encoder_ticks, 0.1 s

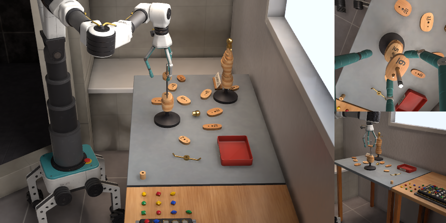R joints 42 86 -48 134 82 -87 71, 395 -402 244, 3 -1 -100, 92 -40 3, 74, tips 0 -49 199, 36 18 200, -35 19 199. Torso joints 482. Base. Camera -366 -2156 1285, 34 77 -54, 91 -41 0
2529,3032,1506,3575,2985,1055,2850,74,0,-49,199,36,18,200,-35,19,199,482,0,0,2048

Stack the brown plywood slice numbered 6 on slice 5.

2446,3071,1438,3633,2793,1189,2921,59,0,-49,200,15,16,196,-14,17,196,482,0,0,2048
